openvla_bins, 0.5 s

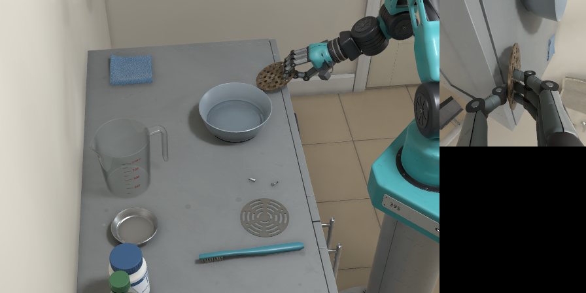R 177 -191 1880, -83 34 44, -55 -61 -57, 0, tips 0 -6 120, 19 6 122, 0 6 122, -19 5 122. Camera 1248, -1 -70 -72

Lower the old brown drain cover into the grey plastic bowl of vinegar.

77 90 78 127 134 129 0 128 127 129 128 128 128 128 128 128 128 128 128
